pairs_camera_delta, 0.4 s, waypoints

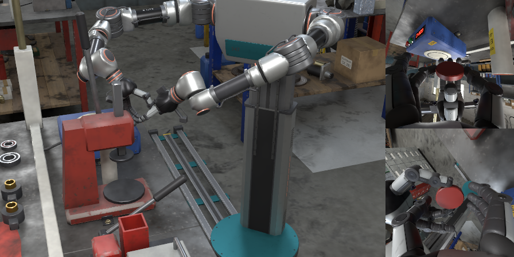R -173 -51 1923, 60 78 18, -69 40 60, 71, tips 0 -46 144, 23 44 146, 0 43 146, -23 44 146. L -161 -47 1921, -69 42 60, -44 41 -80, 49, tips 0 35 145, 23 -79 144, 0 -32 146, -23 -77 145. Base. Camera 1074, 0 -89 -46

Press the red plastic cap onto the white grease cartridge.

R: position x=+0 y=+0 z=+0 grip=-35 thumb thumb_x=+0 thumb_y=+14 thumb_z=+0 index index_x=+0 index_y=-14 index_z=+0 middle middle_x=+0 middle_y=-13 middle_z=+0 ring ring_x=+0 ring_y=-14 ring_z=+0 | L: position x=+0 y=+0 z=+0 rotation rx=+0.0 ry=+0.1 rz=-0.1 grip=-15 thumb thumb_x=+0 thumb_y=-23 thumb_z=-6 index index_x=+0 index_y=+0 index_z=+0 middle middle_x=+0 middle_y=+33 middle_z=-11 ring ring_x=+0 ring_y=+0 ring_z=+0 | base forward=+0 left=+0 turn_left=+0.0
